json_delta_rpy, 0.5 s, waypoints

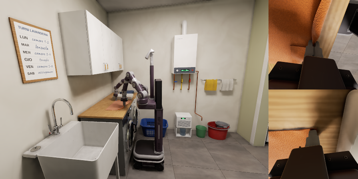R 572 -356 892, 7 -2 -100, 12 -99 2, 0. L 350 -12 905, 5 0 -100, -99 9 -5, 5. Base. Camera -42 1655 1484, 14 -97 -19, -99 -13 -3

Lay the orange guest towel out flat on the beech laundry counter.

{"right": {"position": {"x": -0.2, "y": 0.2, "z": -2.4}, "rotation": {"roll": -0.1, "pitch": 0.0, "yaw": 0.1}}, "left": {"position": {"x": 0.2, "y": 0.0, "z": -0.1}, "rotation": {"roll": -0.3, "pitch": 0.3, "yaw": 0.0}, "grip": 0.04}, "base": {"forward": -0.1, "left": 0.1, "turn_left": 0.0}}
